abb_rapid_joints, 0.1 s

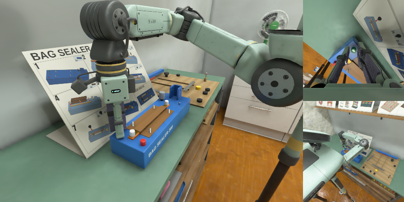R joints 30 108 -81 120 -70 89 42, 563 222 81, 0 0 -100, 76 -65 0, 22. Torso joints 608. Base. Camera 323 460 323, 46 -77 -45, -86 -51 0
MoveAbsJ [29.6,107.9,-80.9,119.8,-69.9,89.0,41.8], vmax, fine, tool0;
g_MoveTo 21.7;
Set_torso [608.4];
Set_base [0.0,0.0,0.0];

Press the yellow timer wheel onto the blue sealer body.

MoveAbsJ [29.8,108.6,-79.6,119.2,-68.6,89.9,41.4], vmax, fine, tool0;
